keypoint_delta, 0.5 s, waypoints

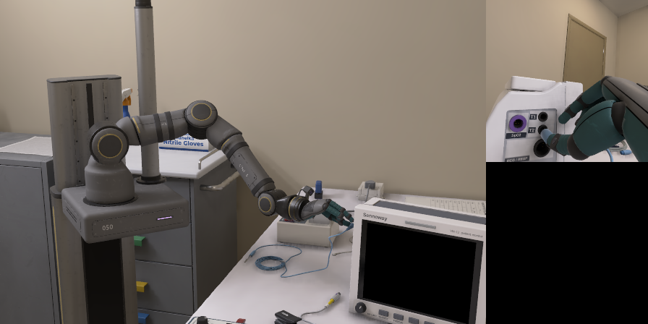R 252 529 1523, 86 45 -24, 10 -62 -78, 8, tips 12 24 104, 13 53 105, 6 36 62. Camera 739, 0 24 97, 100 1 0

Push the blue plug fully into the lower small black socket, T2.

R506500496500495495499505507t501503500i500500500m500500500
